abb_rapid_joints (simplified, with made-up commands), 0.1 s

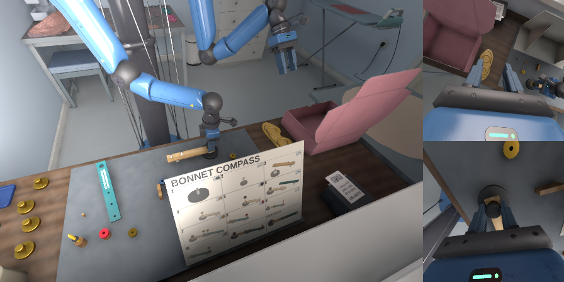R joints -42 16 73 0 -89 151, 418 92 64, 0 0 -100, 95 -32 0, 32. L joints 40 4 135 25 -107 154, 444 408 346, 61 0 -79, 0 -100 0, 45. Torso joints 752. Base. Camera 855 -206 689, -54 38 -75, 53 85 4
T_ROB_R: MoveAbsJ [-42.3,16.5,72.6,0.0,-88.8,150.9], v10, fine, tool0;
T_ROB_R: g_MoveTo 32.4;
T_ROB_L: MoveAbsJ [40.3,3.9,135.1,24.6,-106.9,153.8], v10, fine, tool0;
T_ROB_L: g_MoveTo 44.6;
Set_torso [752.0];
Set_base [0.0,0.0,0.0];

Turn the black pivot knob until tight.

T_ROB_R: MoveAbsJ [-42.1,16.5,72.3,0.0,-88.6,150.6], v30, fine, tool0;
T_ROB_R: g_MoveTo 43.3;
T_ROB_L: MoveAbsJ [40.2,4.0,135.0,24.5,-106.8,153.8], v10, fine, tool0;
